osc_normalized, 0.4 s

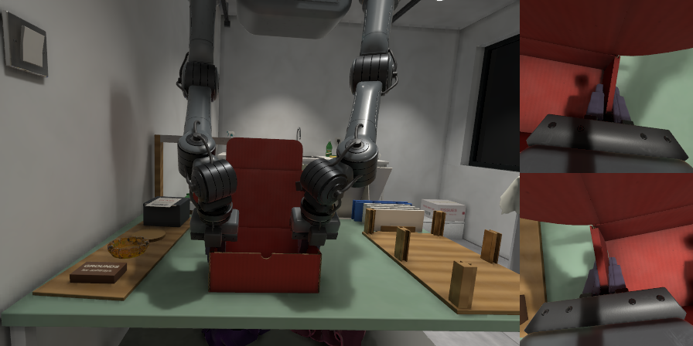R 240 -180 833, -44 -1 -90, 2 100 -2, 14. L 242 29 842, -47 2 -88, 1 100 1, 15. Base. Camera 833 -132 1100, -99 7 -12, 7 100 4

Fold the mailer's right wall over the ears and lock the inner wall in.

[0.000, 0.000, 0.000, 0.000, 0.000, 0.000, 0.81, -0.004, 0.015, -0.063, 0.000, 0.000, 0.000, 0.76, 0.000, 0.000, 0.000]
